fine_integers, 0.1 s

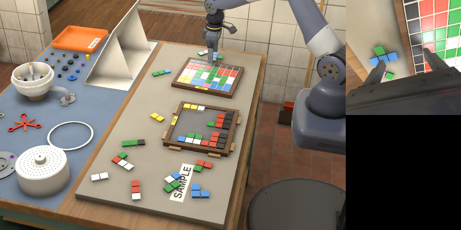R 531 -244 72, -1 1 -100, 1 100 1, 90. Base. Camera 261 1429 1035, 20 -77 -61, -97 -26 0
53115,-24359,7152,-187,-31346,-190,8993,0,0,0

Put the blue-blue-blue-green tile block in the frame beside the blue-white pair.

53140,-28574,6677,-189,-31347,-114,8993,-20,3,2
